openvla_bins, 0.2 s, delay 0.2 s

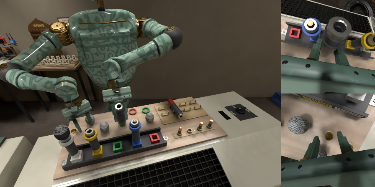R -266 160 608, 21 89 41, -73 42 -55, 45. L -80 99 516, 17 99 -2, -97 16 -17, 32. Base. Camera 523, -4 -82 -58

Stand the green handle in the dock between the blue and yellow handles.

128 128 128 128 128 128 105 123 148 130 111 130 125 0 128 128 128
